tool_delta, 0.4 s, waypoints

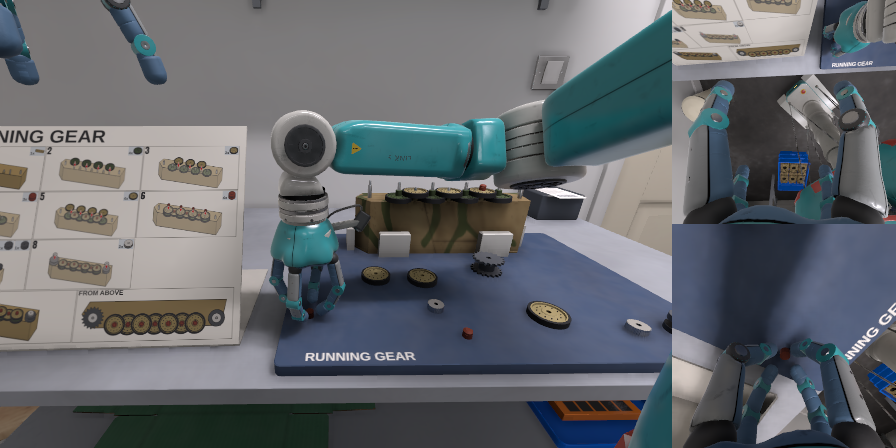R -39 240 318, 0 100 -1, -25 -1 -97, 25, tips 0 -19 123, 19 0 123, 0 19 123, -19 0 123. L -193 -35 190, 0 100 0, 73 0 68, 126, tips 0 73 123, 73 0 123, 0 -73 123, -73 0 123. Base. Head -43 21. Camera 1077, 0 36 93, 100 0 0

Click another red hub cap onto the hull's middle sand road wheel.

R501500509500500500501t500500500i501500500m500501500r499500500 L500500500 B500500500
